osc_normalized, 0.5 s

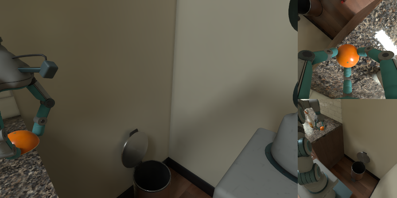R 452 477 1000, 0 0 -100, -25 97 0, 55, tips 0 -38 178, 33 19 178, -31 18 178. Camera 75 467 1197, 67 -64 -39, -69 -72 -1

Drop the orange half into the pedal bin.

[0.105, -0.554, 0.005, -0.008, -0.011, -0.189, 0.56, 0.000, 0.000, 0.000, -0.009, 0.006, -0.003, 0.000, 0.000, 0.000]
